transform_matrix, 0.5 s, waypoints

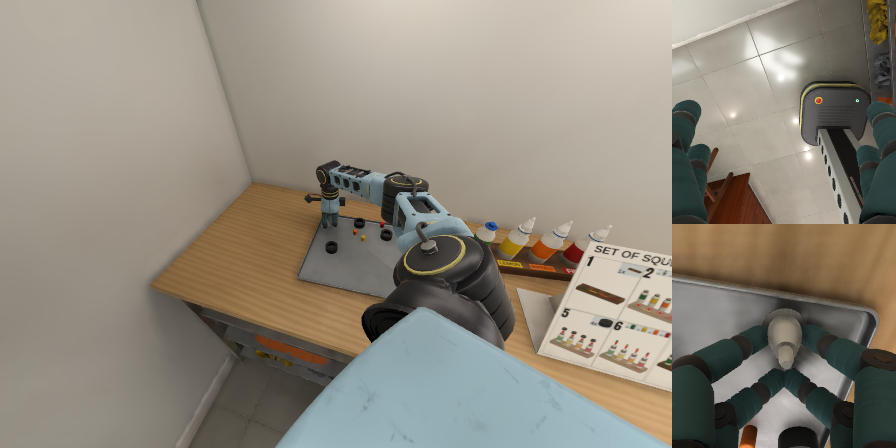R 480 -564 21, 0 0 -100, 52 -85 0, 18, tips 19 -16 130, 19 18 131, -19 6 130, -19 -6 130. L 454 342 265, 0 0 -100, 0 -100 0, 112, tips 19 66 131, 19 -66 131, -19 -66 131, -19 66 131. Base. Head -54 44. Camera 101 -67 625, 41 -58 -70, -81 -58 0
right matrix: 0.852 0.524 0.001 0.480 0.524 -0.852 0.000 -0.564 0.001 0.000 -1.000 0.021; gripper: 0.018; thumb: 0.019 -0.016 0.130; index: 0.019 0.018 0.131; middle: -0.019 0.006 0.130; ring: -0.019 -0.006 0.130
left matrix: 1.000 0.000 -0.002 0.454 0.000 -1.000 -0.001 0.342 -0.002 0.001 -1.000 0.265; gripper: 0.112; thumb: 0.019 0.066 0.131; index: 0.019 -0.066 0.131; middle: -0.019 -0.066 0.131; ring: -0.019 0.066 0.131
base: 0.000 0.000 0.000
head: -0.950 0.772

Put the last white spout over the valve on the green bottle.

right matrix: 0.852 0.524 0.002 0.445 0.524 -0.852 0.000 -0.576 0.002 0.000 -1.000 0.057; gripper: 0.003; thumb: 0.019 -0.007 0.127; index: 0.019 0.002 0.125; middle: -0.019 -0.006 0.124; ring: -0.019 0.006 0.124
left matrix: 1.000 0.000 -0.001 0.455 0.000 -1.000 -0.001 0.342 -0.001 0.001 -1.000 0.265
head: -0.948 0.772
